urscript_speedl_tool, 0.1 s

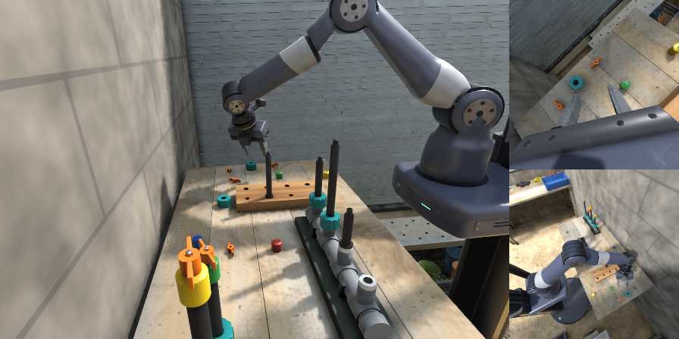R -6 309 878, 22 85 47, 91 -1 -41, 52. Base. Camera 401, -1 39 92, 100 4 0

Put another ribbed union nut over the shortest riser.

speedl(in_tool([0.066, -0.109, 0.135, 0.12, 0.08, -0.12]), a=5)
rq_move(134)
set_base([0.000, 0.000, 0.00])
